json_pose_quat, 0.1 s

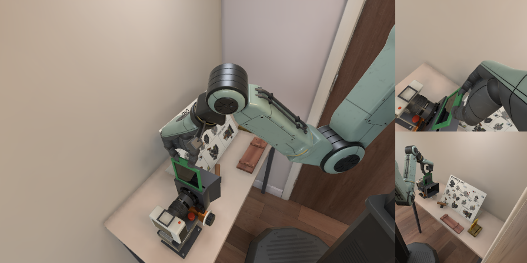R 103 501 319, 0 0 -100, 59 80 1, 15, tips 20 33 148, 20 80 150, 8 54 76, -14 52 68. Base. Camera -256 440 704, 78 3 -63, -4 -99 -10
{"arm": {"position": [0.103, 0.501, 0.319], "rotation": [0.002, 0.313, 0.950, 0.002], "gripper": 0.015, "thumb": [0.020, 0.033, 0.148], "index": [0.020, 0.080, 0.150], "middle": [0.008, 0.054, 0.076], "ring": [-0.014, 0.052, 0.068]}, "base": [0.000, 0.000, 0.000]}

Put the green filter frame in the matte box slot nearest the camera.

{"arm": {"position": [0.103, 0.501, 0.312], "rotation": [0.002, 0.313, 0.950, 0.001], "gripper": 0.000, "thumb": [0.020, 0.047, 0.145], "index": [0.022, 0.065, 0.146]}}
